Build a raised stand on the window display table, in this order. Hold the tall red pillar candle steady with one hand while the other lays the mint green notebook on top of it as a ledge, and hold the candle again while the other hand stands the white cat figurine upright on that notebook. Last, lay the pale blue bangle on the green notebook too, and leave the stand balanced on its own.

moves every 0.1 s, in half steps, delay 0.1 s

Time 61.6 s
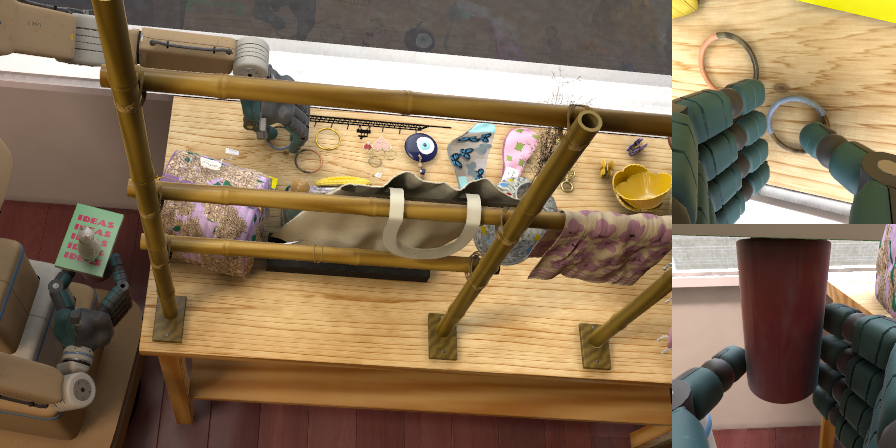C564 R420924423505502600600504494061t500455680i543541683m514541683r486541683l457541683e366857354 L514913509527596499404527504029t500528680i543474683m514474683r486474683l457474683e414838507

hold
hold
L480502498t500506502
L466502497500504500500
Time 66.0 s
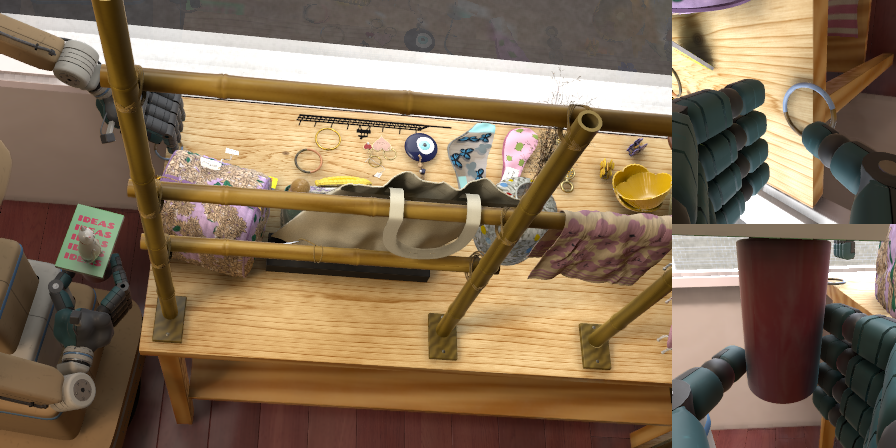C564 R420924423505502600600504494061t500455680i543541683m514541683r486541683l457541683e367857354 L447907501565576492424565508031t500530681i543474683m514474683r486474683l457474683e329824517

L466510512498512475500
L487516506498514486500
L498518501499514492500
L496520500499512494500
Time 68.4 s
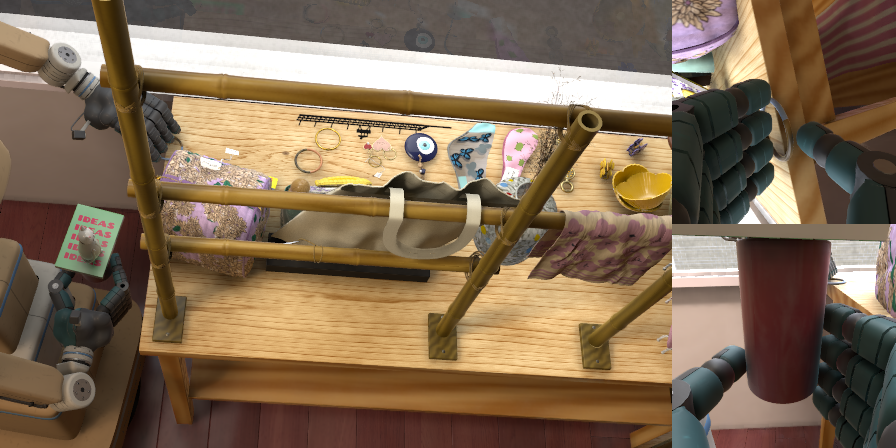C564 R420924423505502600600504494061t500455680i543541683m514541683r486541683l457541683e367857354 L445918500578550462455587522020t500525680i543479683m514479683r486479683l457479683e333830513

Lt500495500i500504500m500504500r500504500l500504500
Lt500495500i500504500m500504500r500504500l500504500
Lt500495500i500504500m500504500r500504500l500504500
Lt500495500i500504500m500504500r500504500l500504500
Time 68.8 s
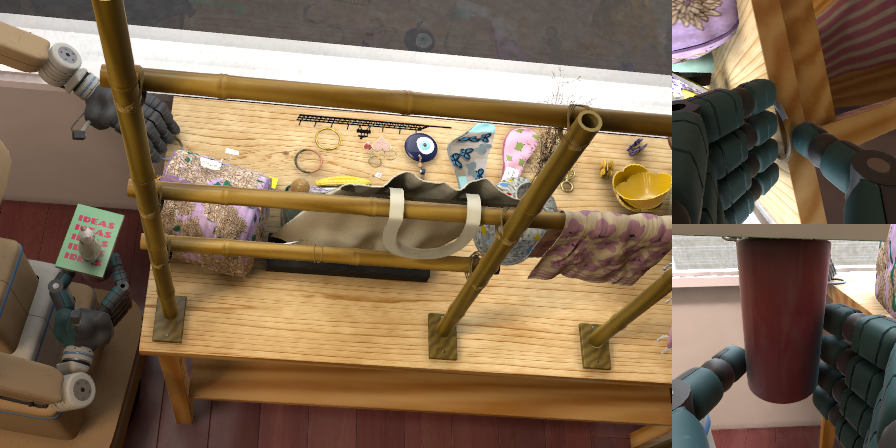C564 R420924423505502600600504494061t500455680i543541683m514541683r486541683l457541683e367857354 L445918500578550462455587521010t500520680i543484683m514484683r486484683l457484683e334830513

Lt500495500i500504500m500504500r500504500l500504500
Lt500495500i500504500m500504500r500504500l500504500
Lt500495500i500505500m500505500r500505500l500505500
Lt500500499i500505500m500499500r500500501l500505500
L497494499t500497499i500500499m500500499r500500499l500500499
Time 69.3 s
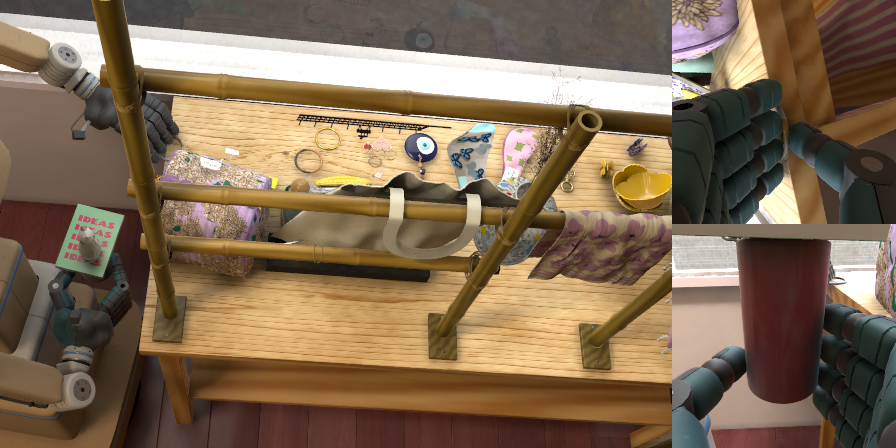C564 R420924423505502600600504494061t500455680i543541683m514541683r486541683l457541683e367857354 L445918500578550462455587521001t500515681i543489684m514489684r486489684l457489684e334830513

L497482497502498499500t500493497i500501499m500501499r500501499l500501499
L495466493500496500500t500489495i500503498m500503498r500503498l500503498
L491446489498494501500
L489436485494490502500i500503499m500504499r500504499l500503499
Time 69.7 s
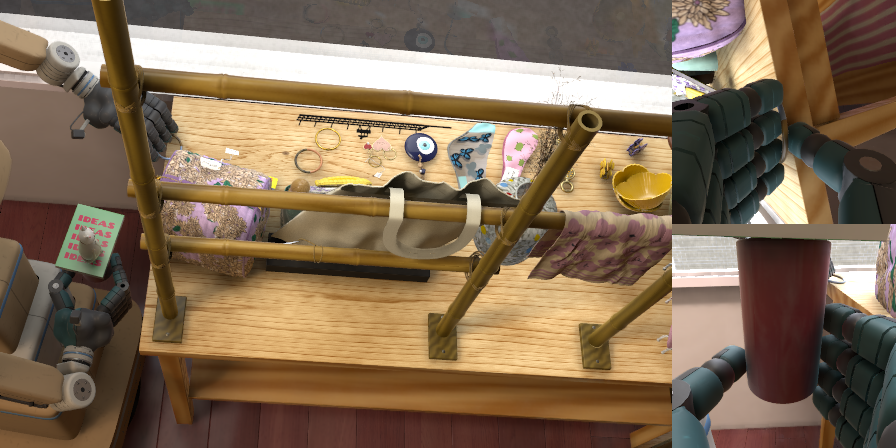C564 R420924423505502600600504494061t500455680i543541683m514541683r486541683l457541683e367857354 L444914499579550464454587520000t500510679i543490683m514490683r486490683l457490683e330826515

L485444470484488509500t500495498
L479462452472488516500
L478476444468490522500
L483482444472492525500i500502499l500502499
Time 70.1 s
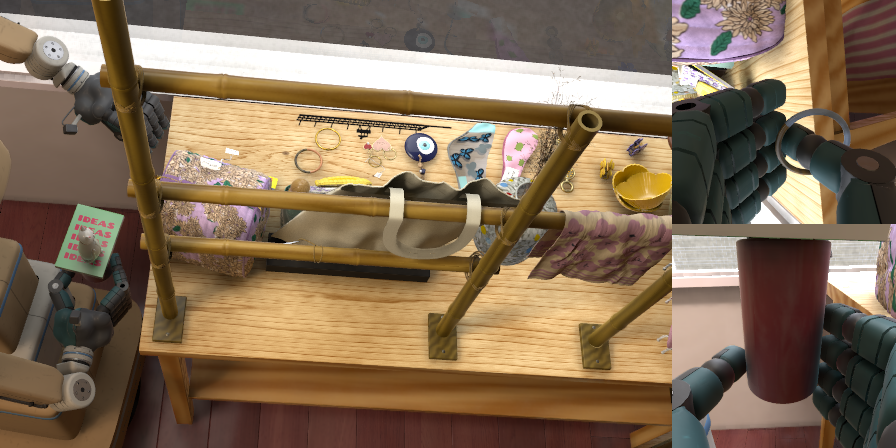C564 R420924423505501600600504494061t500455680i543541683m514541683r486541683l457541683e367857354 L441904492577553463445583504000t500509678i543491682m514491682r486491682l457491682e324821515

L485484450475492528500t500495498
L487486454480492530500
L488486457483490531500
L488484457486488532500
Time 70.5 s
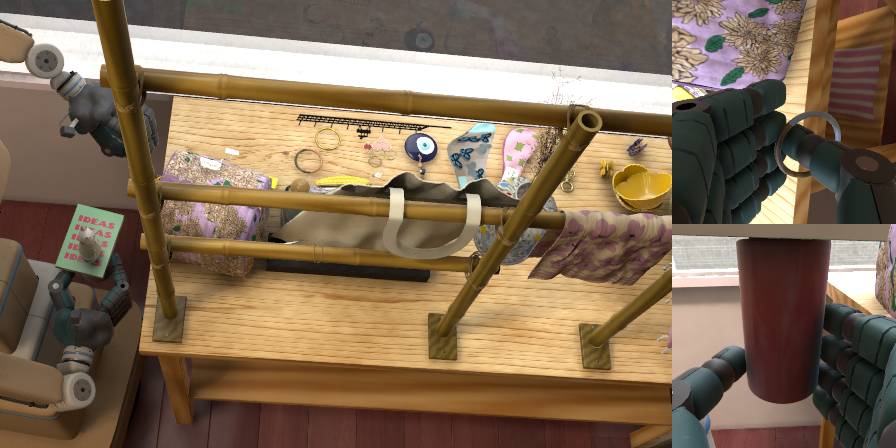C564 R420924423505502600600504494061t500455680i543541683m514541683r486541683l457541683e367857354 L438902483568560459431571489000t500508678i543491682m514491682r486491682l457491682e322820515

L486484458485486535500
L486482458484482539500
L486480458485478541500
L485478461488476542500
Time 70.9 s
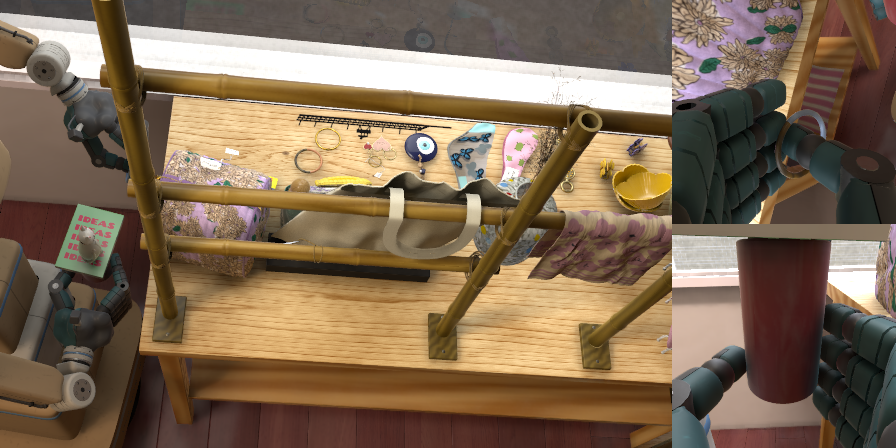C564 R420924423505502600600504494061t500455680i543541683m514541683r486541683l457541683e367857354 L435899474556572459417549474000t500508678i543491682m514491682r486491682l457491682e323821515

L484478463488474542500
L486476467489472540500
L485476470489470540500
L484476468491468539500
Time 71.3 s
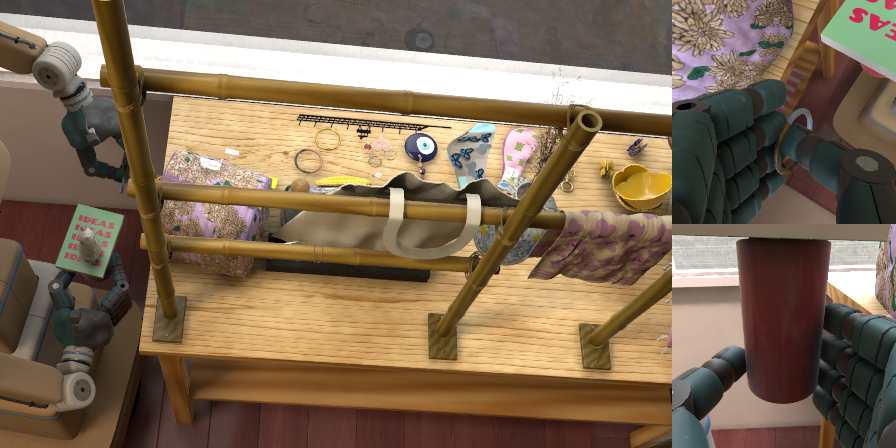C564 R420924423505502600600504494061t500455680i543541683m514541683r486541683l457541683e367857354 L431895466538585462414516451000t500508678i543491682m514491682r486491682l457491682e329828512

L485476470491468539500
L485476470492468538500
L484478472492466538500
L484478472492466536500
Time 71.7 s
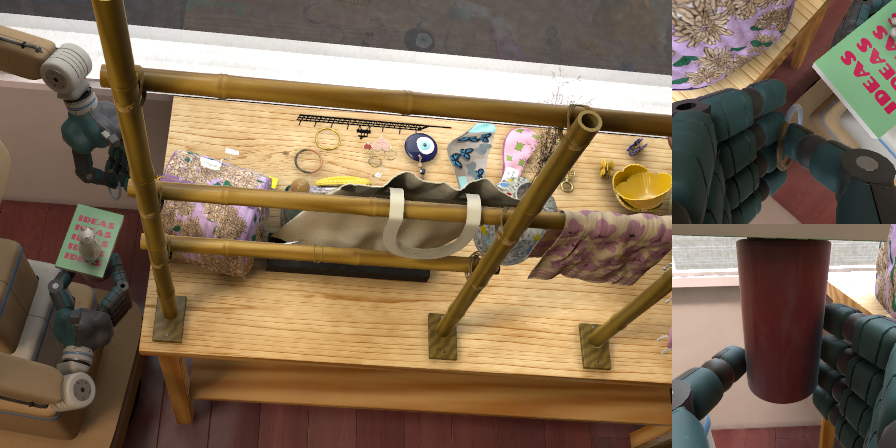C564 R420924423505502600600504494061t500455680i543541683m514541683r486541683l457541683e367857354 L428891461524591465426493433000t500508678i543491682m514491682r486491682l457491682e335835509

L484480472494466535500
L485482471494466535500
L486484473495468535500
L490490476496470532500
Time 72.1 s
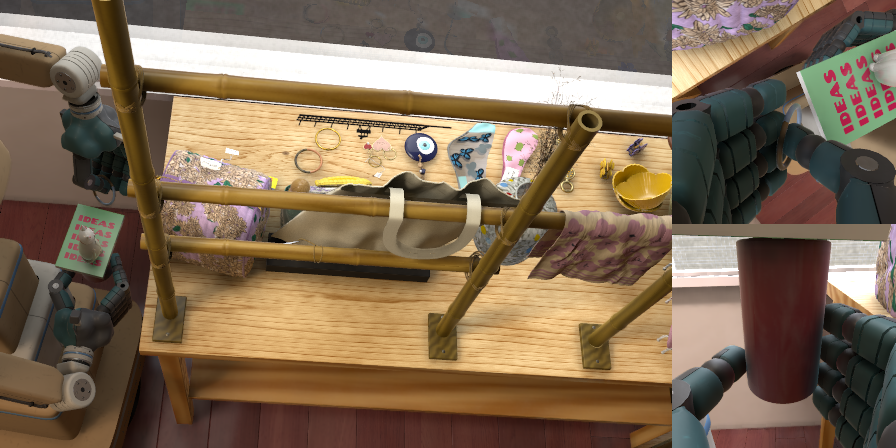C564 R420924423505502600600504494061t500455680i543541683m514541683r486541683l457541683e367857354 L425887455507593465454472416000t500508678i543491682m514491682r486491682l457491682e346844502

L490494478497474528500
L492496482497480523500
L494498485499484518500
L497500488498488512500
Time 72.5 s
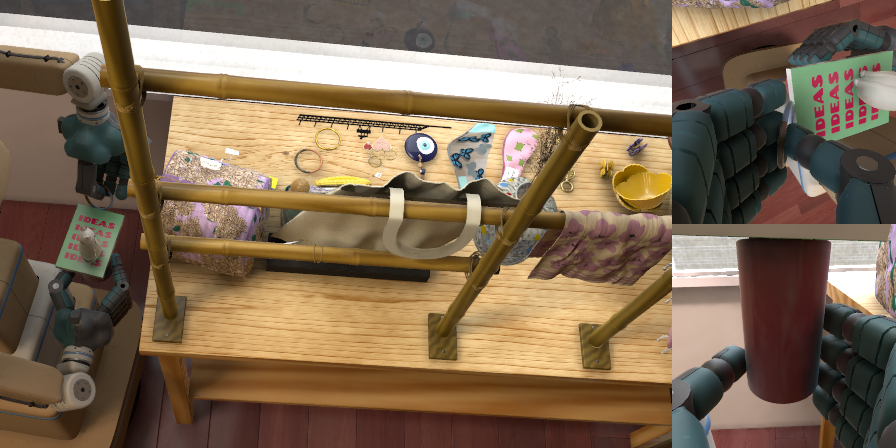C564 R420924423505502600600504494061t500455680i543541683m514541683r486541683l457541683e367857354 L423886452496593464475464410000t500508678i543491682m514491682r486491682l457491682e350847498

L497498493
hold
L497496499500500500500
L499498498
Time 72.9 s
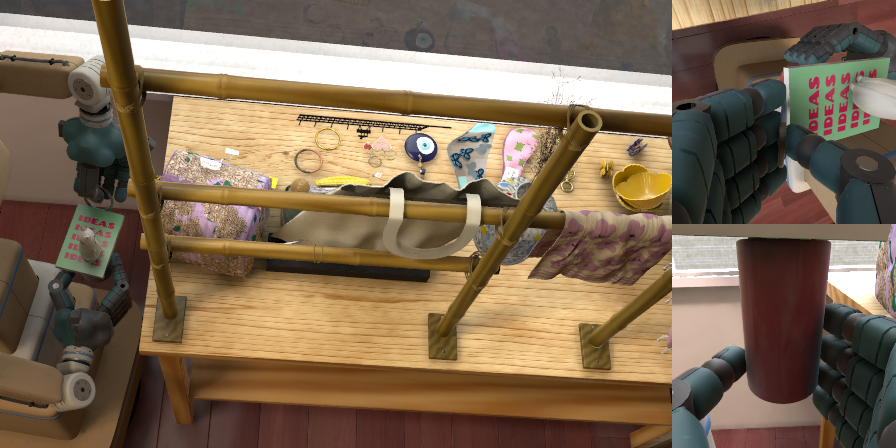C564 R420924423505502600600504494061t500455680i543541683m514541683r486541683l457541683e367857354 L423886451493593463482462409000t500508678i543491682m514491682r486491682l457491682e352848497

L499496498
L499494503
L498490505500500500500
L498484505
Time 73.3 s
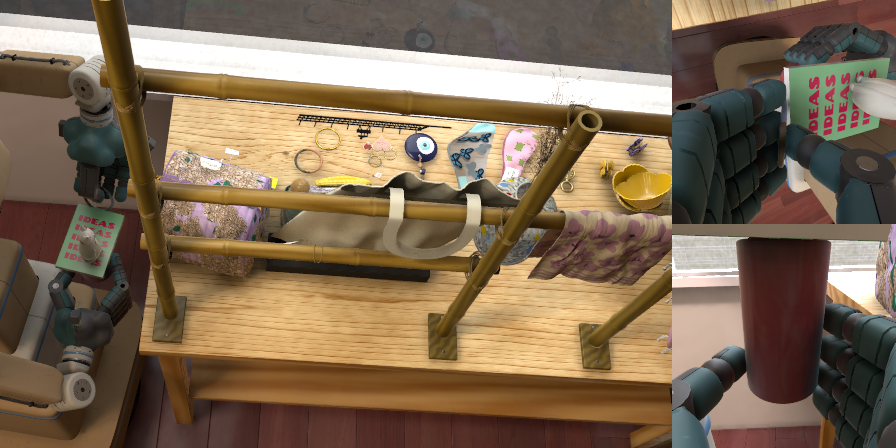C564 R420924423505502600600504494061t500455680i543541683m514541683r486541683l457541683e367857354 L423886451493593463482462409000t500508678i543491682m514491682r486491682l457491682e353848499

L500480504
L498480501498500501500
L497482499496500502500
L498484494496500500500
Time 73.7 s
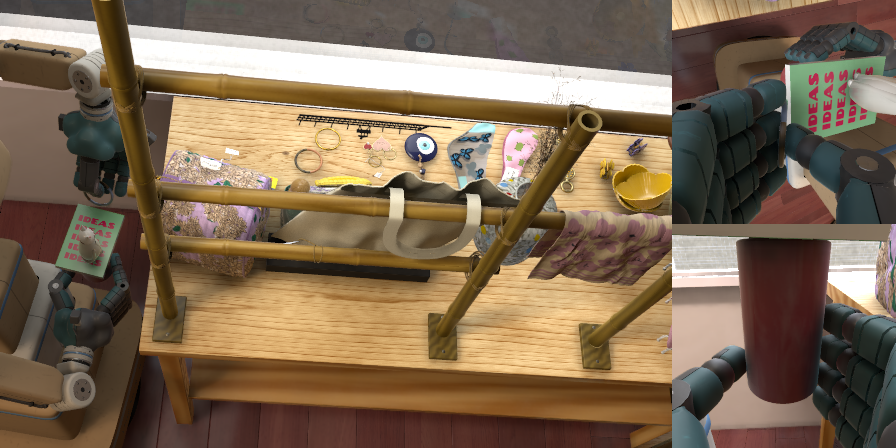C564 R420924423505502600600504494061t500455680i543541683m514541683r486541683l457541683e367857354 L423883452493592463482462409000t500508678i543491682m514491682r486491682l457491682e354846504

L498488494494500501500
L497492493494500501500
L497496493494500501500
L497496493494500501500
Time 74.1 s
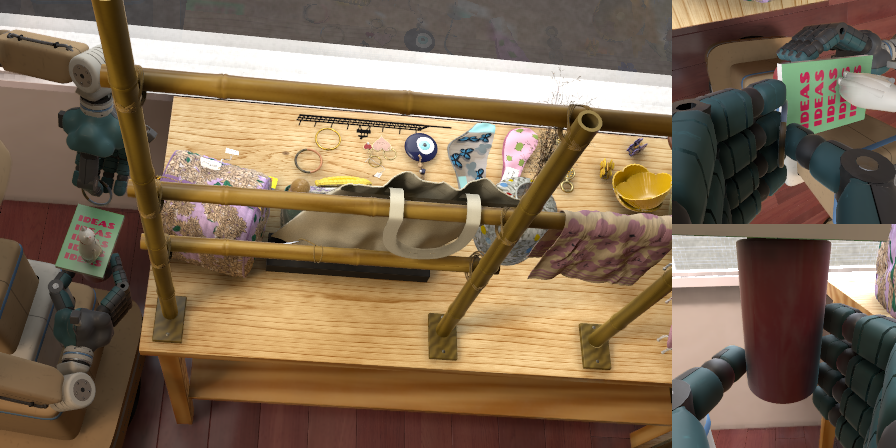C564 R420924423505502600600504494061t500455680i543541683m514541683r486541683l457541683e367857354 L423881451492591458482458411000t500508678i543491682m514491682r486491682l457491682e355843508

L497496493494500501500
L497496493494500502500
L498498494496500502500
L498498496497500499500
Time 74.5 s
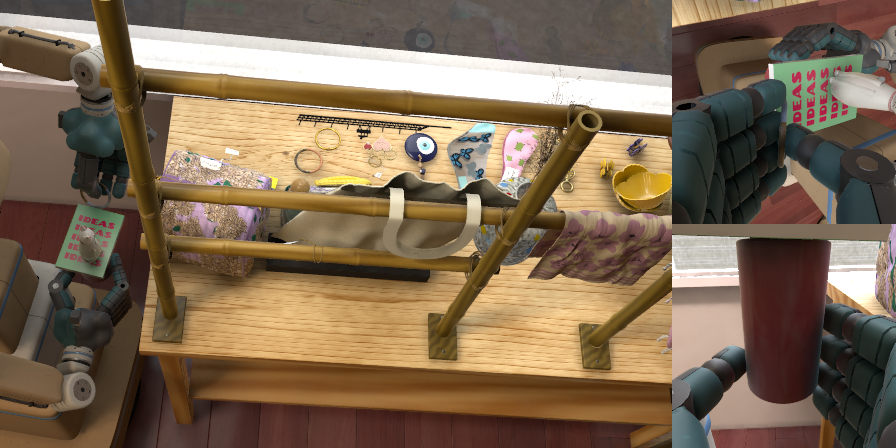C564 R420924423505502600600504494061t500455680i543541683m514541683r486541683l457541683e367857354 L423880450491589455483454413000t500508678i543491682m514491682r486491682l457491682e355842510

hold
hold
hold
R497494499499500498500 L498498490498500501500
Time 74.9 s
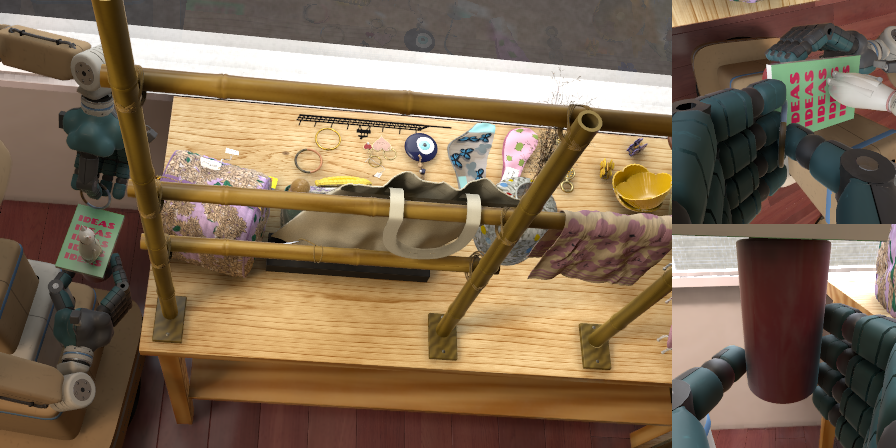C564 R420924423505502600600504494061t500455680i543541683m514541683r486541683l457541683e367857354 L423880450492588454483453413000t500508678i543491682m514491682r486491682l457491682e355842511

L497498484
R497494499497500497500 L498500479496502502500
R499494498497500497500 L497500477494502502500
R498494501497500497500 L497500477
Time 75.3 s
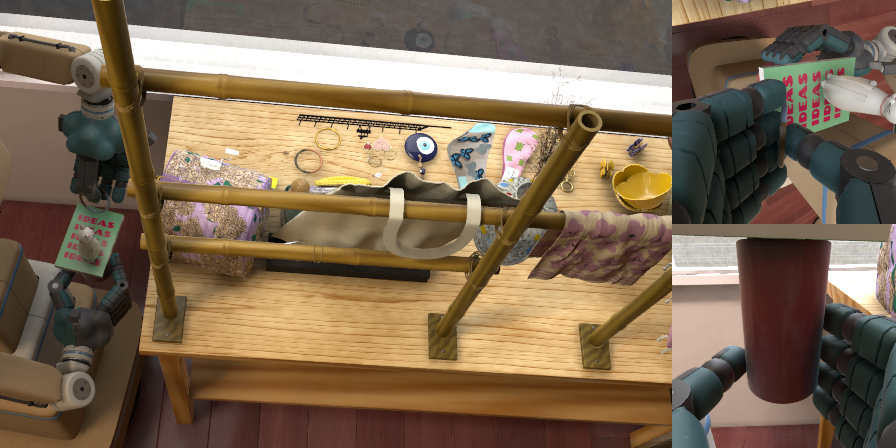C564 R420924423505503600600502495061t500455680i543541683m514541683r486541683l457541683e365857355 L423881447491587452483451414000t500508678i543491682m514491682r486491682l457491682e355844506

R498496501497500497500 L498500479496502502500
R498494501497500497500 L497500482
R497494499497500497500 L496500486498500501500
R498494501498500496500 L498498490498500501500
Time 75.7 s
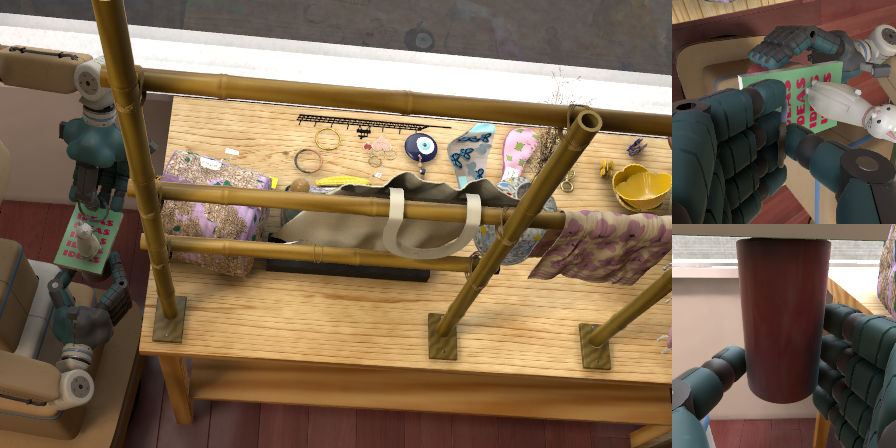C564 R420924423505506600600500495061t500455680i543541683m514541683r486541683l457541683e362857356 L422882443489586450483449416000t500508678i543491682m514491682r486491682l457491682e355848500

R497494499498500496500 L498498496
hold
hold
hold
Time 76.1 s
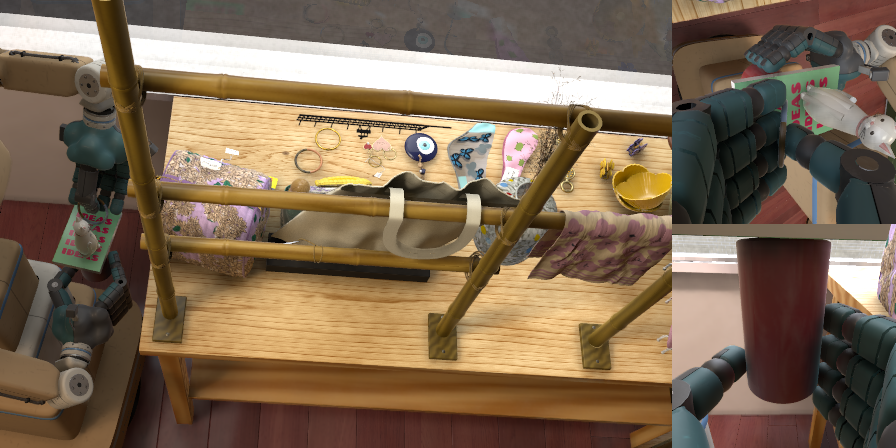C564 R420924423506508599600498495061t500455680i543541683m514541683r486541683l457541683e361857357 L422882442488585449483448416000t500508678i543491682m514491682r486491682l457491682e355849499

L495500493
L493504488
L492506486
L493508488
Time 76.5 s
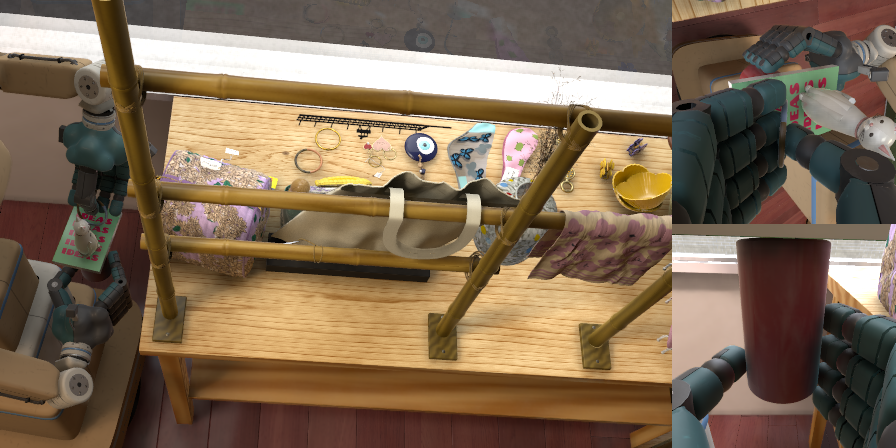C564 R420924423506508600600498495061t500455680i543541683m514541683r486541683l457541683e361857357 L422882441488585449483448416000t500508678i543491682m514491682r486491682l457491682e354849496

L495508493
L498508501
L501508506
L499508509
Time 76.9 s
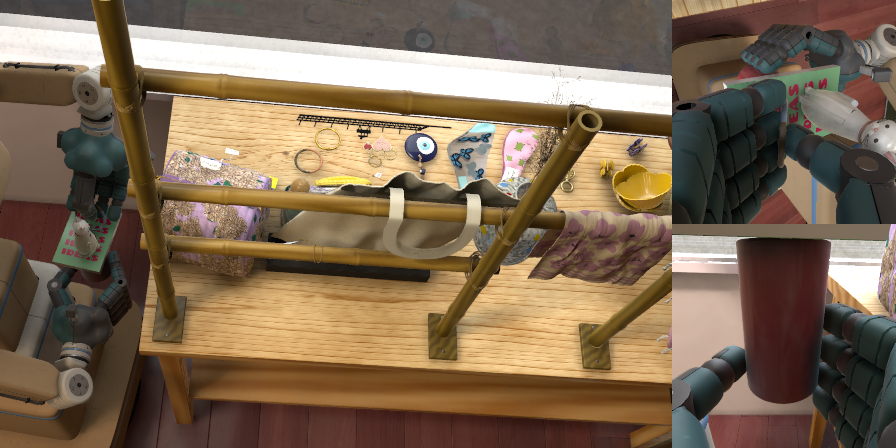C564 R420924423506508600600498495061t500455680i543541683m514541683r486541683l457541683e361857357 L421885440488585449483448416000t500508678i543491682m514491682r486491682l457491682e353850492

L499508509
L499508509
hold
hold
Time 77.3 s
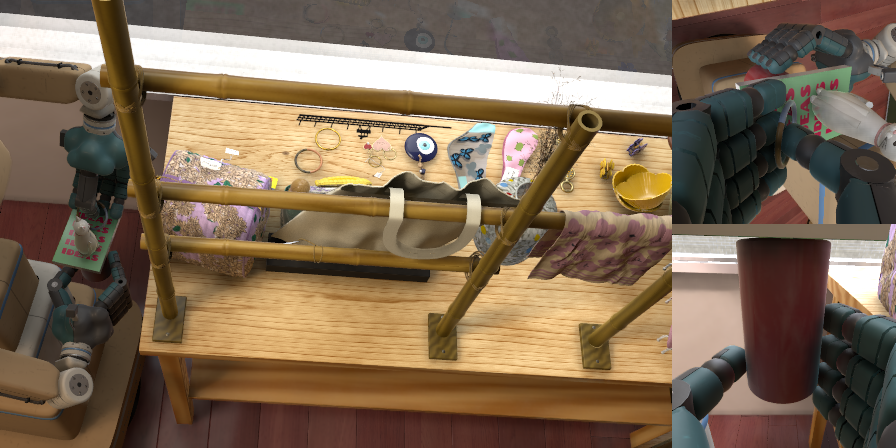C564 R420924423506508600600498495061t500455680i543541683m514541683r486541683l457541683e361857357 L422887443488585449483448416000t500508678i543491682m514491682r486491682l457491682e352849495

hold
L498494501t500498499i500500499m500500499r500500499l500500499
L500494504t500506501i500494500m500494500r500494500l500494500
L501494506t500515502i500488501m500491500r500491500l500488501
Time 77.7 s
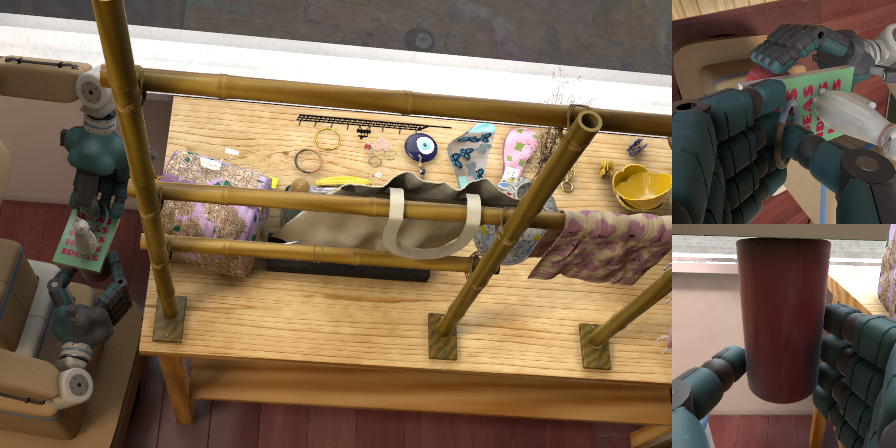C564 R420924423506508600600498495061t500455680i543541683m514541683r486541683l457541683e361857357 L422887443488585449483448416000t500508678i543491682m514491682r486491682l457491682e352849496

L501494506t500518503i500487501m500490501r500490501l500487501
L501494506m500490501r500490501
L501496506
L499498507
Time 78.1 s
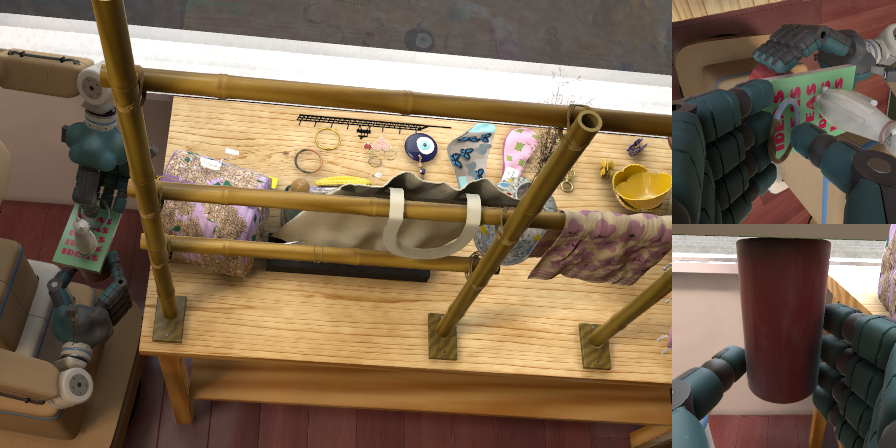C564 R420924423506508600600498495061t500455680i543541683m514541683r486541683l457541683e361857357 L422886444488585449483448416016t500522680i543480683m514480683r486480683l457480683e353848500

L498498505
L498500505
L500504504
L500506504
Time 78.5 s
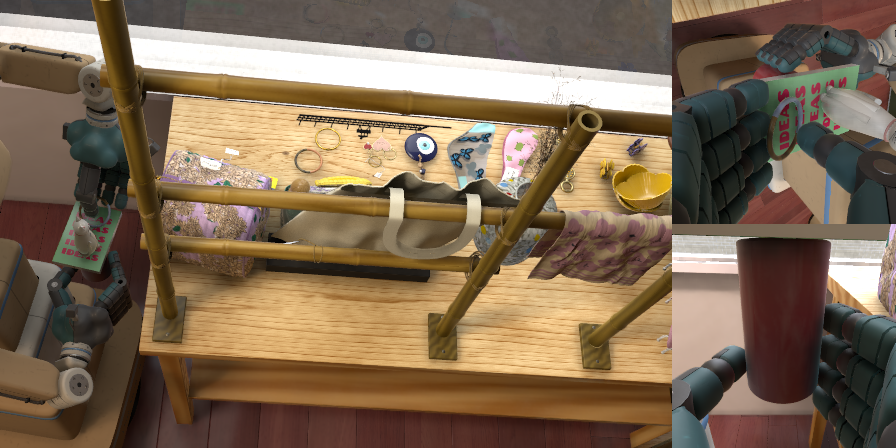C564 R420924423506508600600498495061t500455680i543541683m514541683r486541683l457541683e361857357 L423887446488585449483448416023t500526680i543477683m514477683r486477683l457477683e353846503

L500506504
L498506505
L498506505
hold
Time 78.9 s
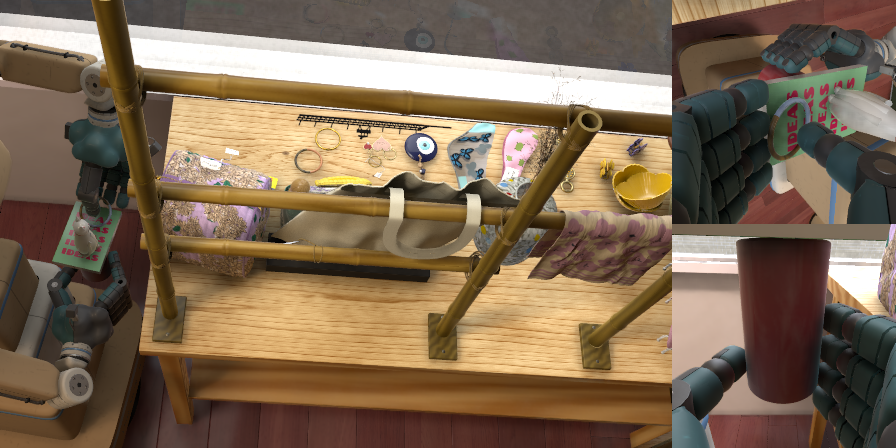C564 R420924423506508600600498495061t500455680i543541683m514541683r486541683l457541683e361857357 L423889448488585449483448416023t500526680i543477683m514477683r486477683l457477683e353845504

hold
hold
L498500494t500506500i500494500m500494500r500494500l500494500
L497504493
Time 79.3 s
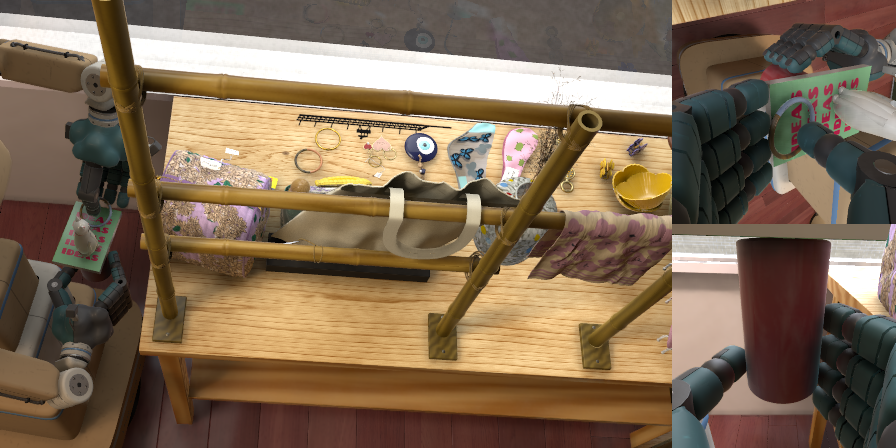C564 R420924423506508600600498495061t500455680i543541683m514541683r486541683l457541683e361857357 L423889448488585449483448416023t500526680i543477683m514477683r486477683l457477683e353845504

L498506494t500506500
L498506494
L498506494
L497506497
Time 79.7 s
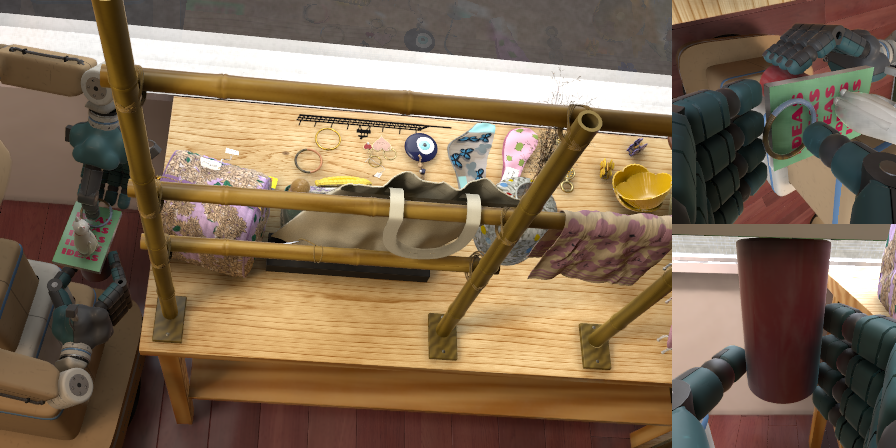C564 R420924423506508600600498495061t500455680i543541683m514541683r486541683l457541683e361857357 L423891447488585449483448417035t500532681i543471683m514471683r486471683l457471683e352847500

hold
hold
hold
hold
L500494511t500503500i500497500m500497500r500497500l500497500
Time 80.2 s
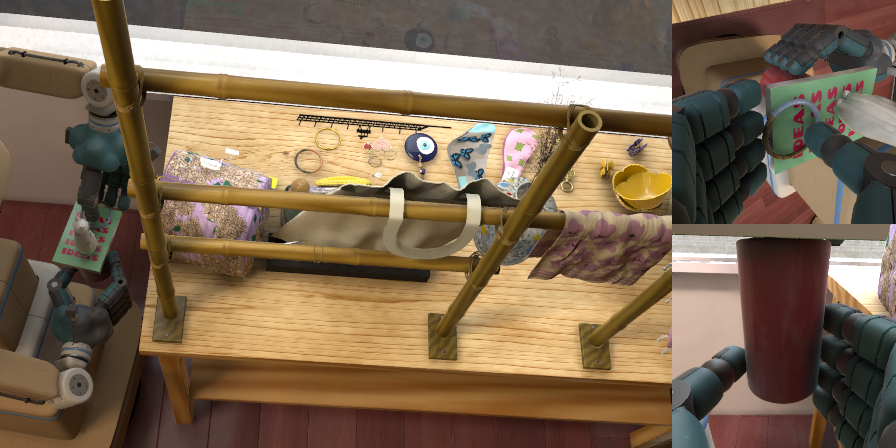C564 R420924423506508600600498495061t500455680i543541683m514541683r486541683l457541683e361857357 L423892447488585449483448416036t500533681i543471683m514471683r486471683l457471683e352847500

L505490526t500508500i500492500m500492500r500492500l500492500
L506484539t500513500i500486500m500486500r500486500l500486500
L507478541499502498500t500517500i500483500m500483500r500483500l500483500
L502480534492508497500t500519500i500482500m500482500r500482500l500482500
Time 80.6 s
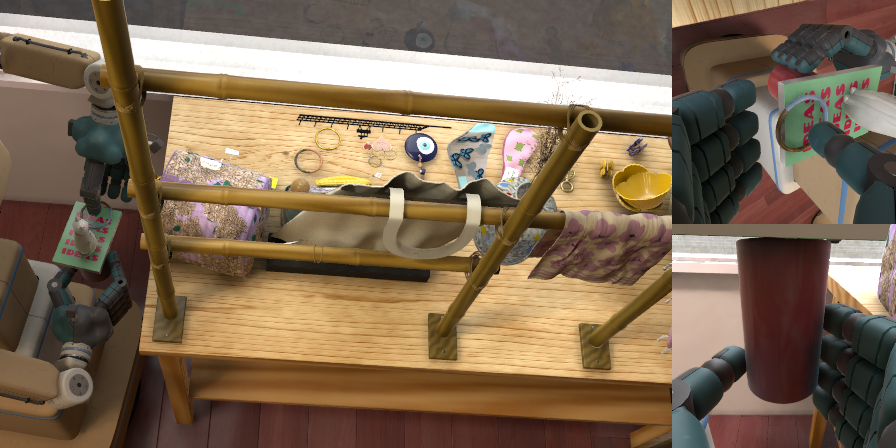C564 R420924423506508600600498495061t500455680i543541683m514541683r486541683l457541683e361857357 L424890453488585449483448416053t500540681i543461684m514461684r486461684l457461684e355839514

R499496498 L500490524484516494500
L495502518476522491500i500493500m500493500r500493500l500493500
L490512511470526487500
L486520508465526485500
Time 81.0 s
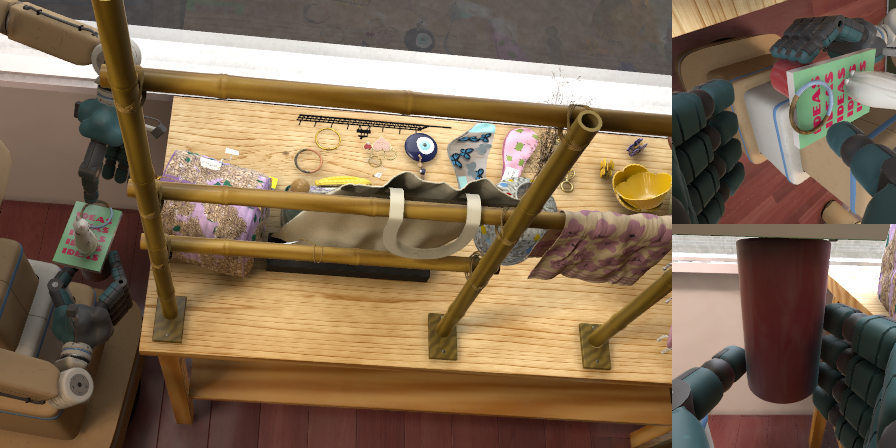C564 R420924423506508600600498495061t500455680i543541683m514541683r486541683l457541683e361857357 L424889458486580442472440425081t500554681i543447684m514447684r486447684l457447684e356833523

L482522510463524481500
L481520511464520476500
R497496499504500498500 L480520509465518474500
L479522507466516471500
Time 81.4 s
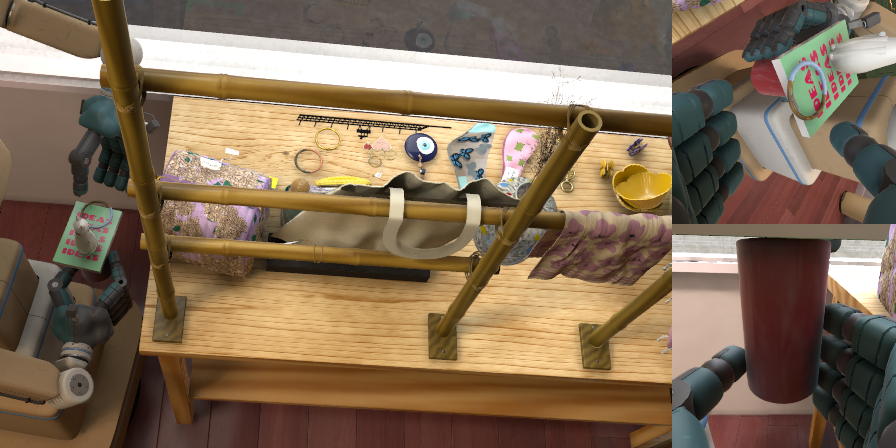C564 R420924423506508600600498495061t500455680i543541683m514541683r486541683l457541683e361857357 L421893460483564425451428450084t500556681i543447684m514447684r486447684l457447684e354831524

L478522505467514469500
R499494498502500499500 L479522502468510466500
L482524499471506463500
R499496498 L482526495473502462500
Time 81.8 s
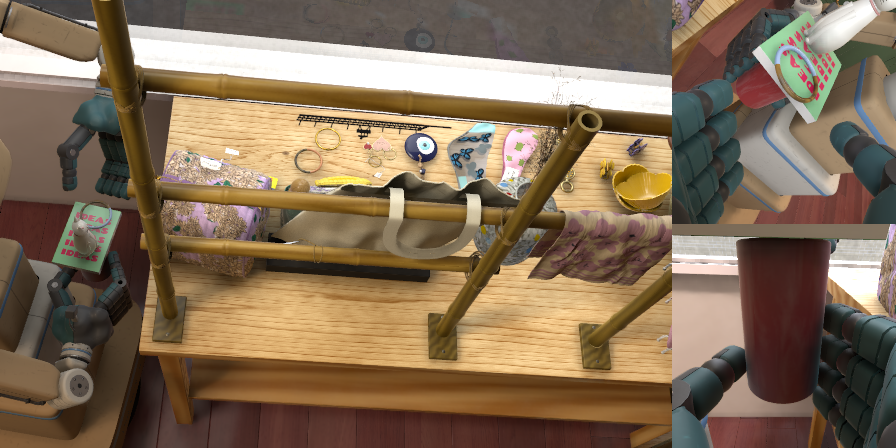C564 R420924423506507600600498494061t500455680i543541683m514541683r486541683l457541683e362857356 L417899461489543410428434477084t500556681i543447684m514447684r486447684l457447684e350834519

L483528490474498461500
L485530485476494460500
L485532480478488459500
L488532477480484459500
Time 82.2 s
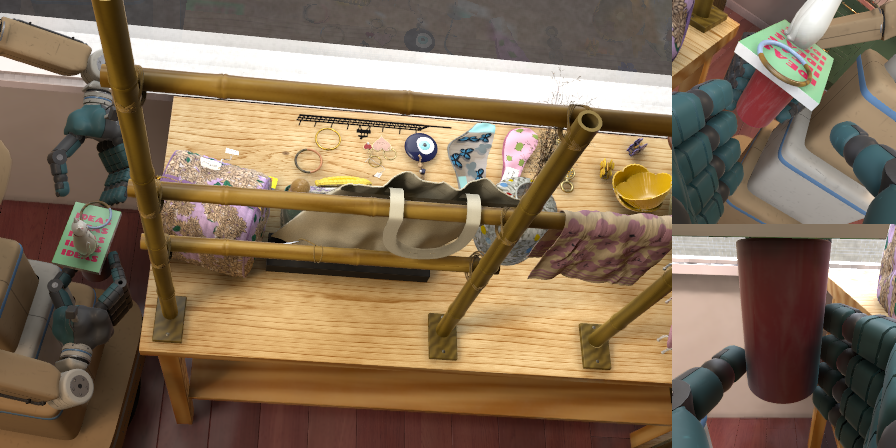C564 R420924423506507600600498495061t500455680i543541683m514541683r486541683l457541683e362857356 L414905459502525403412455486084t500556681i543447684m514447684r486447684l457447684e348839511

L488530477484484459500
L490528478488482462500
L492524482489482465500
L491520484494484470500
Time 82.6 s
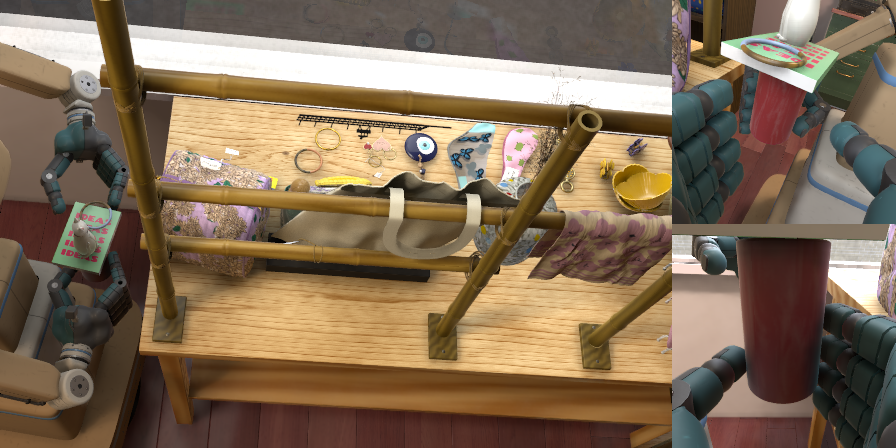C564 R420924423506507600600498494061t500455680i543541683m514541683r486541683l457541683e362857356 L412911455519511402405477479084t500556681i543447684m514447684r486447684l457447684e347843503

L493516488496486476500
L494512492498488479500
L497508493500490485500
L498502496501494491500
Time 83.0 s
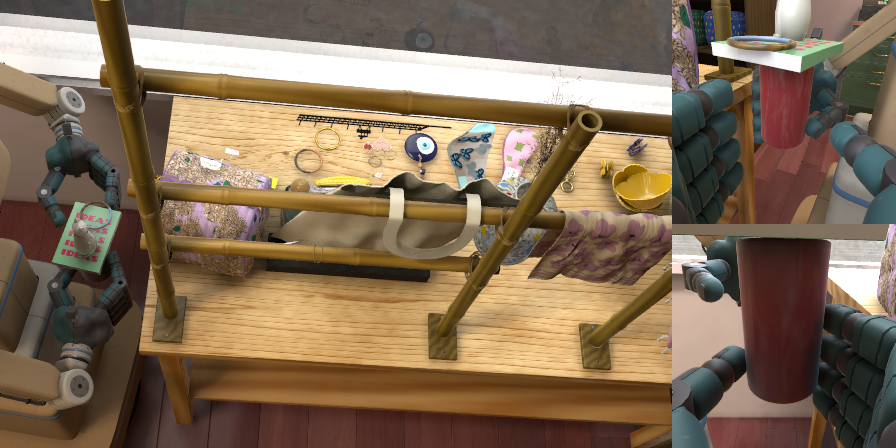C564 R420924423506507600600498495061t500455680i543541683m514541683r486541683l457541683e362857356 L411915453531501405405495469084t500556681i543447684m514447684r486447684l457447684e348847497

hold
hold
hold
hold
hold
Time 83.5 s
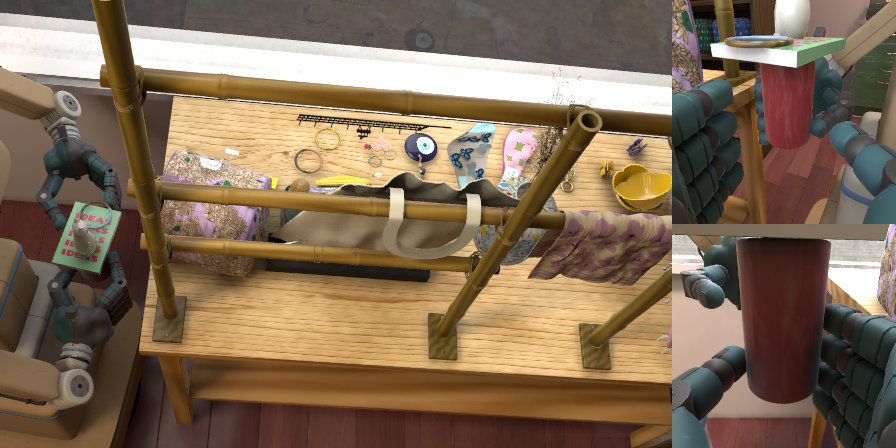C564 R420924423506507600600498495061t500455680i543541683m514541683r486541683l457541683e362857356 L411916452534500406406499466084t500556681i543447684m514447684r486447684l457447684e348847497

L497498499
hold
L497498499
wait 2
L504496479t500499500i500502500m500502500r500502500l500502500
L510496457502500499500t500497500i500501500m500501500r500501500l500501500
L515496444t500499500i500502500m500502500r500502500l500502500
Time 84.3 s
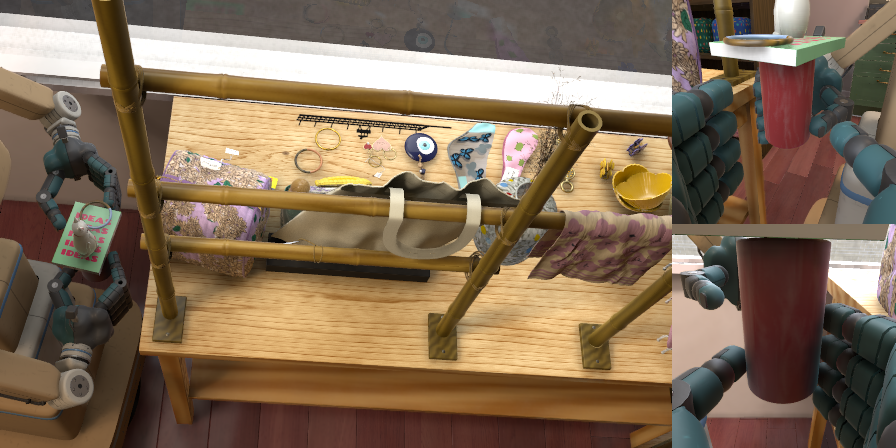C564 R420924423506507600600498495061t500455680i543541683m514541683r486541683l457541683e362857356 L412916450533500406406499467083t500556681i543447684m514447684r486447684l457447684e347848494

L515496444502500499500t500497500
L515496448502500499500t500499500i500501500m500501500r500501500l500501500
L513498453
L510498463
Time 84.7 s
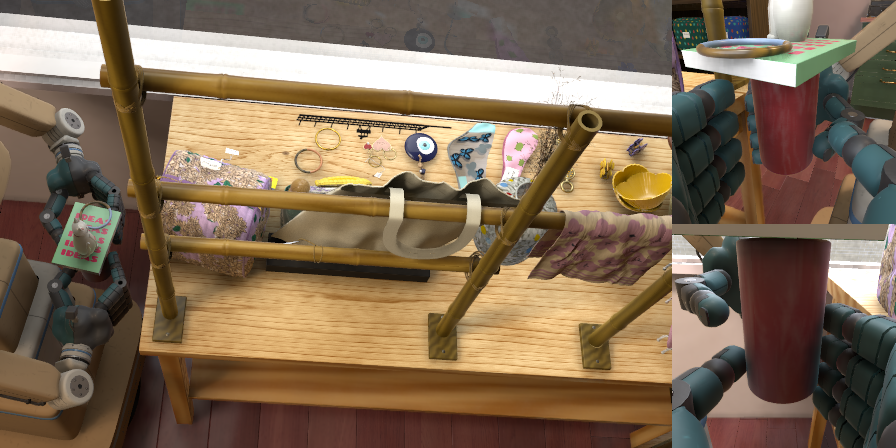C564 R420924423506507600600498495061t500455680i543541683m514541683r486541683l457541683e362857356 L415916438533501406406499467081t500555681i543448684m514448684r486448684l457448684e345849488

L508496473
L502496484
hold
hold
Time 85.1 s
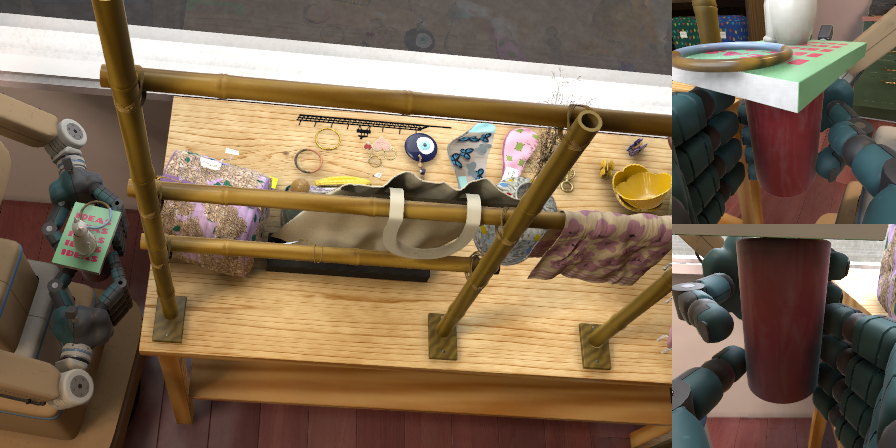C564 R420924423506507600600498495061t500455680i543541683m514541683r486541683l457541683e362857356 L417916433533502406406500467081t500555681i543448684m514448684r486448684l457448684e345850486

hold
Lt500495500i500505500m500505500r500505500l500505500
hold
Li500505500m500505500r500505500l500505500
Lt500495500i500505500m500505500r500505500l500505500
